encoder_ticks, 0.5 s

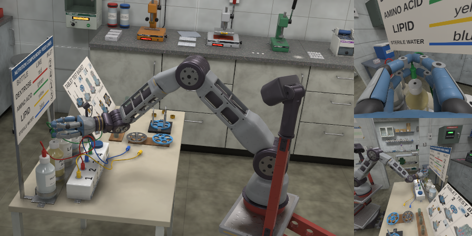R joints -9 44 94 129 62 -54, 1058 298 222, 61 79 2, 79 -61 -9, 0, tips 18 -6 146, 18 4 146, -18 13 146, -18 -12 146. Torso joints 330. Base. Camera -1 1514 1025, 38 -82 -42, -89 -45 7
1940,2548,3116,3520,2749,1436,0,18,-6,146,18,4,146,-18,13,146,-18,-12,146,330,0,0,2048

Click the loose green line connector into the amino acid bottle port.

1941,2560,3115,3525,2756,1426,0,18,18,132,18,-30,123,-18,-21,126,-18,21,126,330,0,0,2048
